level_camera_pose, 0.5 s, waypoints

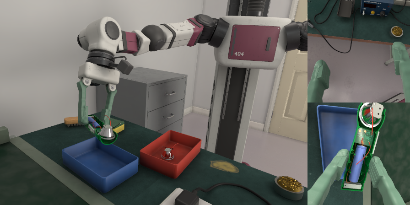R -127 187 455, -3 90 -44, -78 -30 -56, 32. L 560 91 442, -42 69 -58, -90 -25 35, 100. Camera 966, 2 30 96, 100 -5 0
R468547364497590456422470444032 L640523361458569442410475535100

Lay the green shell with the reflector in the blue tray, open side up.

R468558364497590456422470444023
